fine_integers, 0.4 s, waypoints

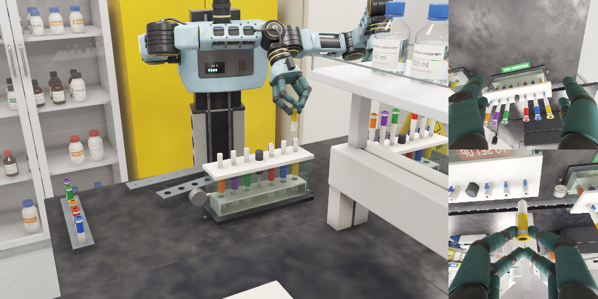R 530 115 274, 63 13 -77, -18 98 2, 10, tips 19 -13 130, 19 13 130, -19 6 129, -19 -5 129. L 340 463 292, 26 0 -97, 0 100 0, 112, tips 19 66 131, 19 -66 131, -19 -66 131, -19 66 131. Base. Camera 1608 -273 615, -91 16 -38, 18 98 -3
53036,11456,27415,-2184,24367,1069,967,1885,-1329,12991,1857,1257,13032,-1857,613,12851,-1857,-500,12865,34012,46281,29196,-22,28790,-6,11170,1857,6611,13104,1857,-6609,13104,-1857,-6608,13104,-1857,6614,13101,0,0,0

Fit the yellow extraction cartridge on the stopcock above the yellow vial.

53123,12370,27103,-2191,24300,1108,0,1884,-347,12588,1857,-502,12224,-1857,-624,12244,-1857,798,12166,34045,46177,29238,-12,28784,-4,11170,1857,6611,13104,1857,-6609,13104,-1857,-6608,13104,-1857,6614,13101,-18,-15,2
